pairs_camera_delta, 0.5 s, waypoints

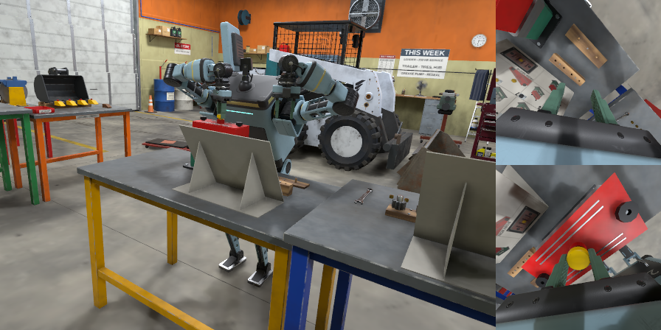R -128 -236 1596, -7 96 27, -46 -27 85, 38. L 152 -208 1400, -5 96 27, 100 6 -5, 50. Base. Camera 1269, 6 -96 -27

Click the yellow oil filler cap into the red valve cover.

R: position x=-1 y=+10 z=+4 rotation rx=-0.1 ry=+0.0 rz=-0.2 grip=-10 | L: position x=+0 y=+0 z=+0 | base forward=+0 left=+0 turn_left=+0.0
